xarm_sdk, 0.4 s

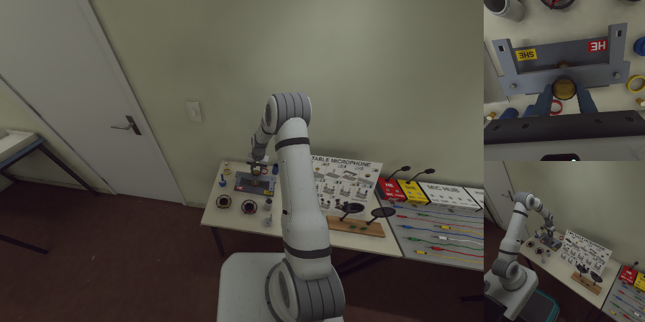R 612 72 124, -2 1 -100, 22 98 1, 37. Base. Camera 5 151 848, 69 0 -72, 1 -100 0
arm.set_servo_cartesian([612.0, 71.7, 124.2, 179.6, -1.2, 167.5])
arm.set_gripper_position(287)
base.move(0.0, 0.0, 0.0)

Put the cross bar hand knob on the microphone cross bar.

arm.set_servo_cartesian([609.6, 71.3, 120.1, 179.6, -1.1, 167.5])
arm.set_gripper_position(249)
